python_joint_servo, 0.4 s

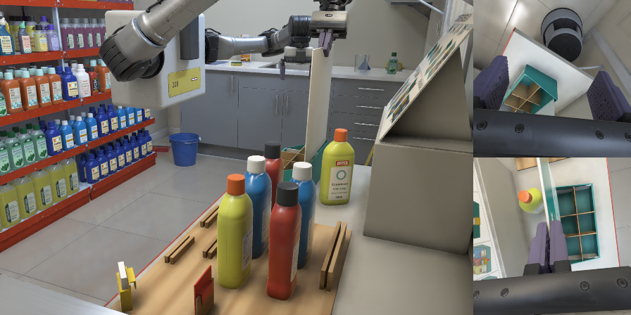R joints 129 -3 -121 73 121 -107 -29, 518 -18 388, -2 -57 -82, -100 3 0, 2. L joints 86 71 -70 131 100 -103 -4, 370 320 268, 0 0 -100, 91 42 0, 94. Torso joints 363. Camera 716 -1134 461, -35 88 -32, 93 37 2
right.servo_j([2.252, -0.060, -2.111, 1.282, 2.118, -1.873, -0.514])
right.gripper.move(0.002)
left.servo_j([1.507, 1.246, -1.225, 2.287, 1.746, -1.798, -0.076])
left.gripper.move(0.094)
torso.move(0.363)

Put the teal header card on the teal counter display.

right.servo_j([2.239, -0.066, -2.114, 1.256, 2.106, -1.876, -0.530])
right.gripper.move(0.000)
